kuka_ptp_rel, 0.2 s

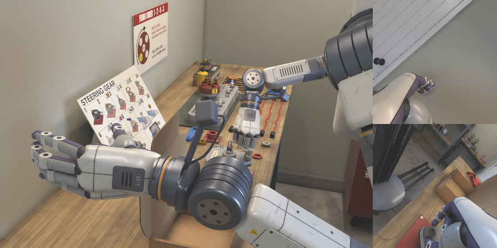R joints 33 55 -56 91 98 -70 -96, 427 -259 112, 8 2 -100, -40 92 -1, 14, tips 15 27 124, 16 67 126, 6 43 73, -10 41 64, -22 40 56. L joints -33 18 49 135 54 -24 75, 400 466 458, 91 -40 3, -40 -91 -9, 96, tips 15 12 123, 21 -106 124, 4 -106 125, -13 -107 122, -28 -104 102. Torso joints 928. Base. Camera -19 886 725, 46 -79 -39, -86 -51 2

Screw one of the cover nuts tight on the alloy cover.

R: PTP_REL {A1 6.30, A2 -4.95, A3 -5.33, A4 -4.02, A5 -3.49, A6 -12.52, A7 -15.76}
R: GRIP(14.0)
R: SET_ring({ring_x 0.1, ring_y -0.3, ring_z 1.0})
R: SET_little({little_x 0.5, little_y -0.2, little_z 1.0})
L: PTP_REL {A1 -0.01, A2 0.00, A3 0.05, A4 0.05, A5 0.00, A6 -0.05, A7 0.04}
